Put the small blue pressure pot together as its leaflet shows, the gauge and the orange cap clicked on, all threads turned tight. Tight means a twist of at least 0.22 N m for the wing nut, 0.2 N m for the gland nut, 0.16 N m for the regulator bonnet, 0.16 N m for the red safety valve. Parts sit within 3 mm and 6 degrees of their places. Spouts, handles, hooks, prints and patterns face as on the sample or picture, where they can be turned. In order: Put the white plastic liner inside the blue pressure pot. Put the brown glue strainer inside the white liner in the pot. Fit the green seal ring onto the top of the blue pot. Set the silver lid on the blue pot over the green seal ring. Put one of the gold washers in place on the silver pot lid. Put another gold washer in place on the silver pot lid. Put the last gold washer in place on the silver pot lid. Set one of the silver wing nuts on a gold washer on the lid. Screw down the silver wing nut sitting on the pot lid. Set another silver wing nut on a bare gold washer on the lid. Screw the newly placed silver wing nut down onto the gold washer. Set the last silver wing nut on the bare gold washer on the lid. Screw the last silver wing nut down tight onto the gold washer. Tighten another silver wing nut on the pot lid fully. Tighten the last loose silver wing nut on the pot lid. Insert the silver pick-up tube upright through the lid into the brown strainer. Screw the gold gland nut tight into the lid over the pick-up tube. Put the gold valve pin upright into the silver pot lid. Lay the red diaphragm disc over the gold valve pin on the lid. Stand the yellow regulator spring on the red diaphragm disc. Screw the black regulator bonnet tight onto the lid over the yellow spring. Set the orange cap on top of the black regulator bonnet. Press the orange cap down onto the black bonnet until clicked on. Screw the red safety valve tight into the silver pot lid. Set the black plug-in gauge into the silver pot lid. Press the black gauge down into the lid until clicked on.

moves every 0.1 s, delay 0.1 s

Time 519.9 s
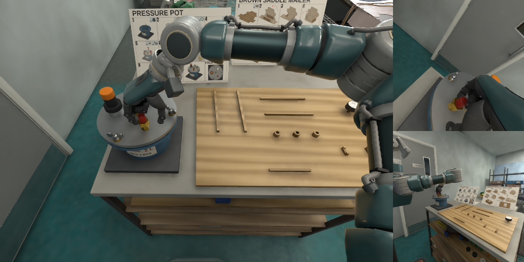C552 R469585329501600500400501495031t515517624i515581626m506544575r490540566l478539559e572535312 E500552

R510499504i501497500
R512499499i501495500
R512500495i502493500
R509500490i502492499
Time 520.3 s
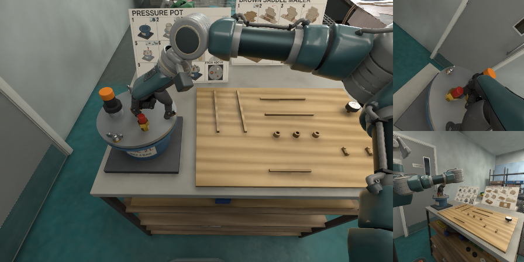C552 R473585332501600500400501495032t515516624i513582626m506544575r490540566l478539559e575535310 E500552

R506500485
R501501480i503492500
R495501477i503496500
R488501480
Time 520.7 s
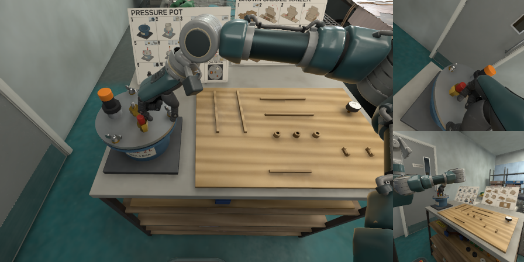C552 R476585328500600500400500497026t515516624i514572624m506544574r490540566l478539559e579535307 E500552

R484501490i501506501
R485501499i500505501
R488501504i499505501e489496504
R490500508i498506500e489498504
